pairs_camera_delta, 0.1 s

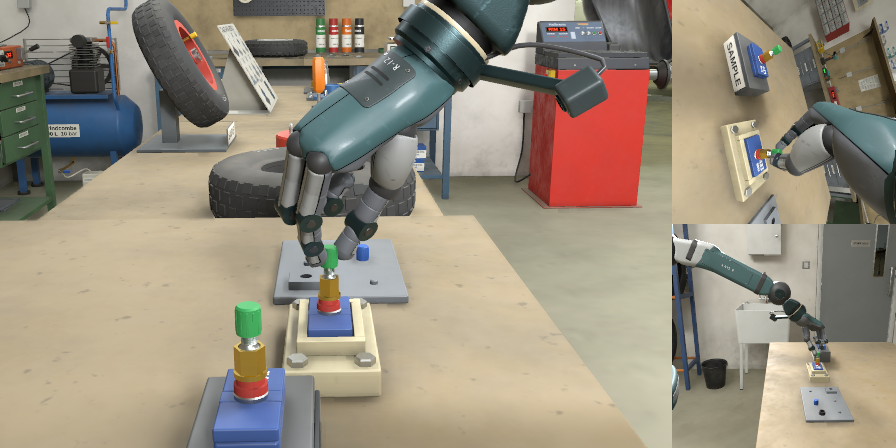R -4 15 530, -19 82 54, -86 12 -49, 0, tips 14 35 124, 16 57 125, 6 43 72. Camera 240, -1 -96 -26

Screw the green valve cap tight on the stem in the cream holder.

position x=+0 y=+2 z=+2 rotation rx=-16.8 ry=+23.4 rz=+0.2 grip=-1 thumb thumb_x=+2 thumb_y=+11 thumb_z=-3 index index_x=+2 index_y=-10 index_z=-3 middle middle_x=+0 middle_y=+0 middle_z=-3
